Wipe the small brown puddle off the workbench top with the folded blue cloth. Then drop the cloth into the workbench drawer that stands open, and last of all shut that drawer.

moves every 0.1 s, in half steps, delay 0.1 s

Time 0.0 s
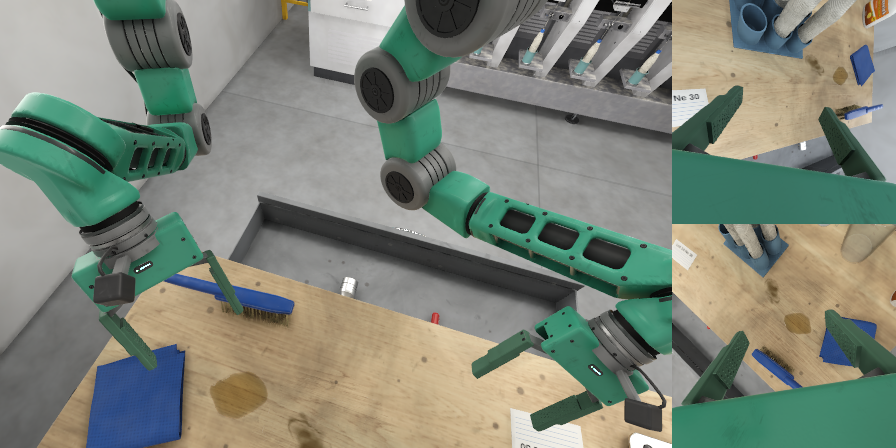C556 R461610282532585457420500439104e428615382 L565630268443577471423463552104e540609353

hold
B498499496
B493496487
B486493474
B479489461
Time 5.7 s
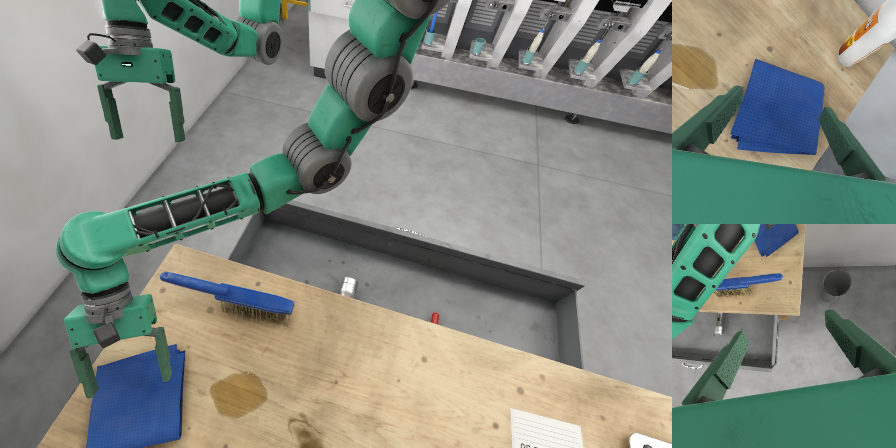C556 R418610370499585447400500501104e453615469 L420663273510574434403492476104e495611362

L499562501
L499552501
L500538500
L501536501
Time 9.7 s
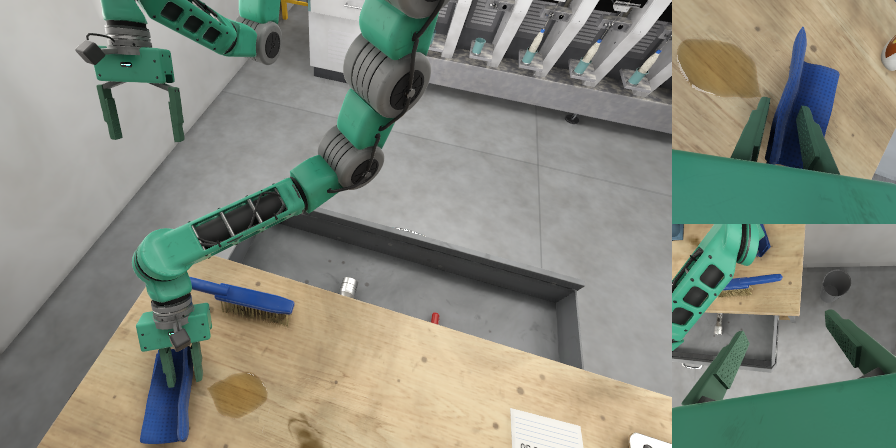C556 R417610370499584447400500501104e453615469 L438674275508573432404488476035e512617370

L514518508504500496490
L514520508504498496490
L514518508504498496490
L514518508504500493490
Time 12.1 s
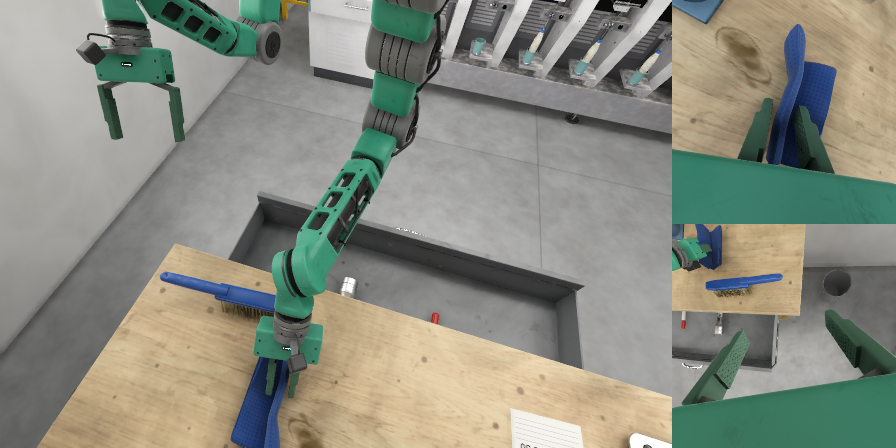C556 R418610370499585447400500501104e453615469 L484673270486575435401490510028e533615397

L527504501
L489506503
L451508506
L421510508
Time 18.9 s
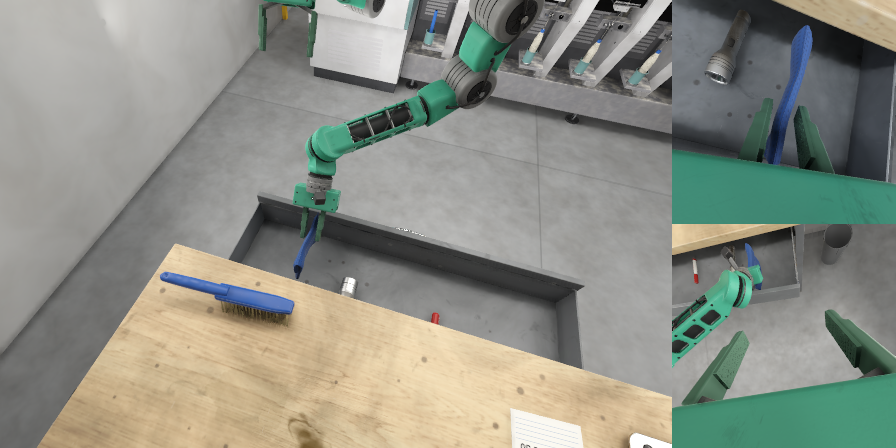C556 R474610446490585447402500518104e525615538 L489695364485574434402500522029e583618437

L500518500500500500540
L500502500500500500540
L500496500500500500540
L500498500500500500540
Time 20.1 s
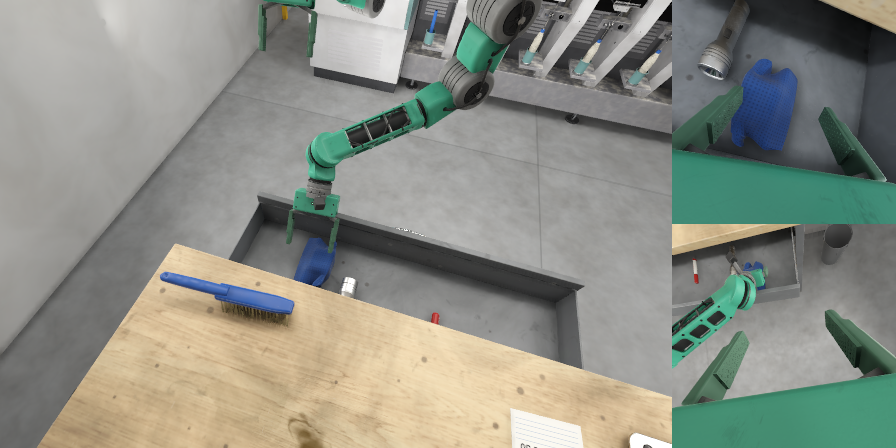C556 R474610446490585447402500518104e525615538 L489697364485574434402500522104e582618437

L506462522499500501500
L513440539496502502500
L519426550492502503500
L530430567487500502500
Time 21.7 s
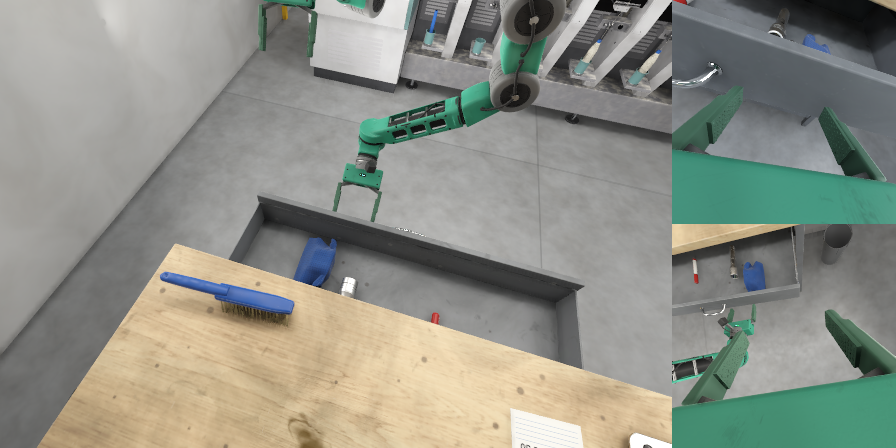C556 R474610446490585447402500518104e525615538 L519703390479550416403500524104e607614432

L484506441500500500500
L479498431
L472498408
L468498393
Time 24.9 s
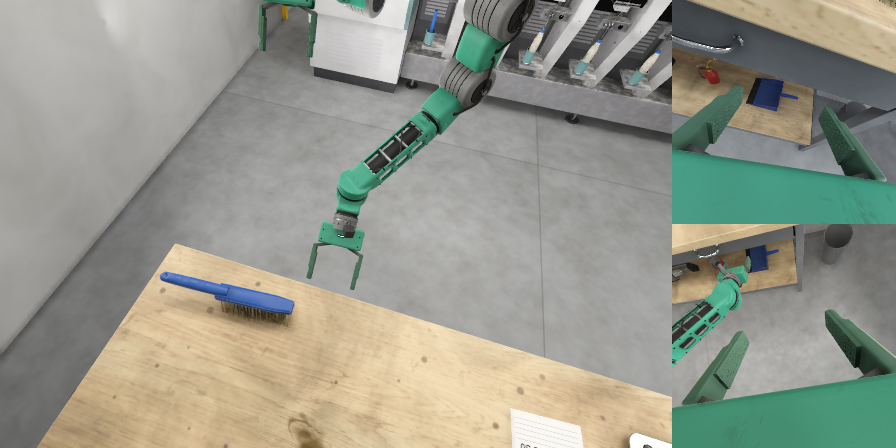C556 R474610446490585448402500518104e525615538 L505700343479550416403500524104e586618440

L510494534
L503496517
hold
L500500500
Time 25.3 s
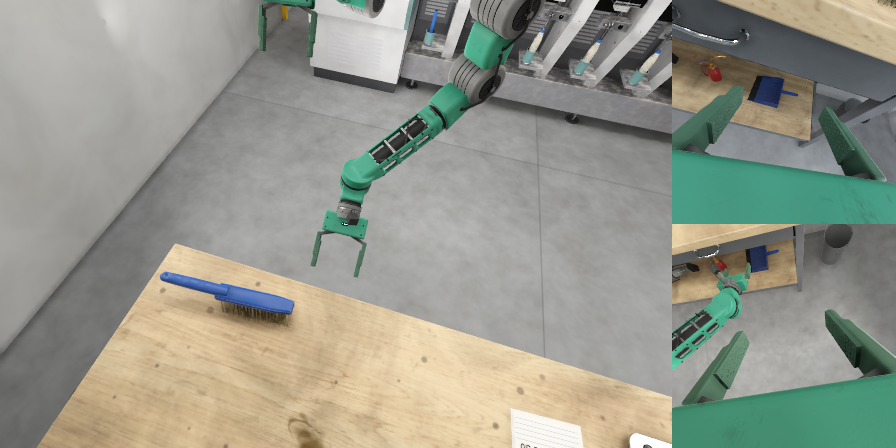C556 R474610446490585447402500518104e525615538 L506699348479550416403500524104e589618441

hold
hold
hold
hold
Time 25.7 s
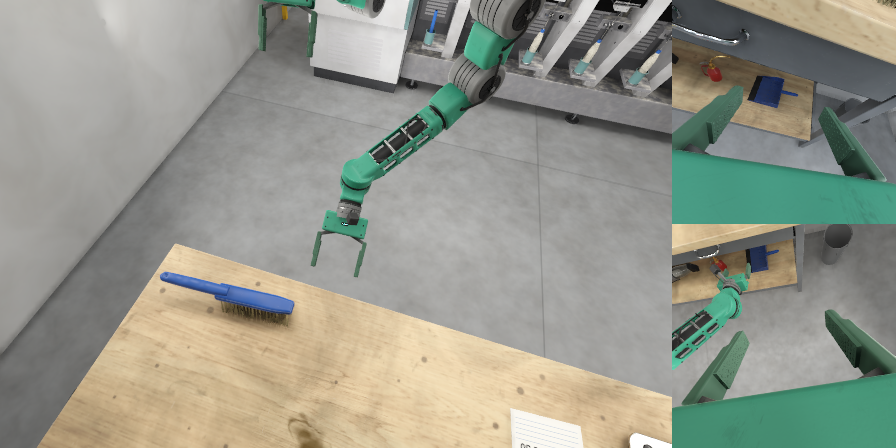C556 R474610446490585447402500518104e525615538 L506699348479550416403500524104e589618441

hold
hold
hold
hold
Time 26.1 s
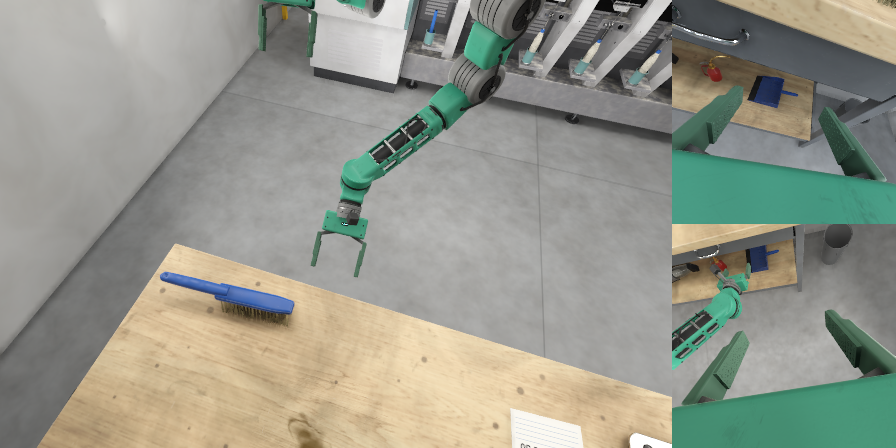C556 R474610446490585447402500518104e525615538 L506699348479550416403500524104e589618441

hold
hold
hold
hold
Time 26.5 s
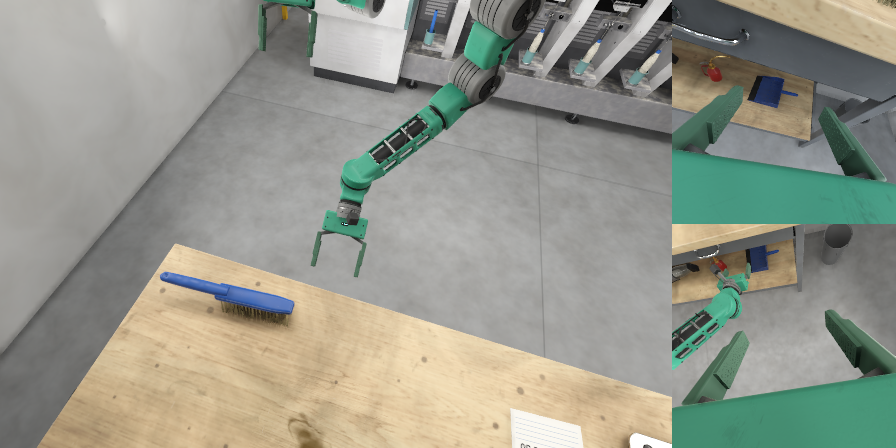C556 R474610446490585447402500518104e525615538 L506699348479550416403500524104e589618441

hold
hold
hold
hold
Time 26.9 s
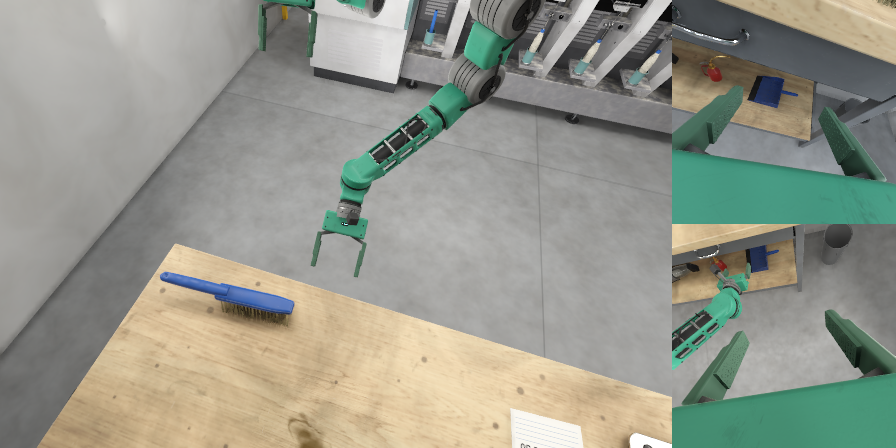C556 R474610446490585447402500518104e525615538 L506699348479550416403500524104e589618441

done
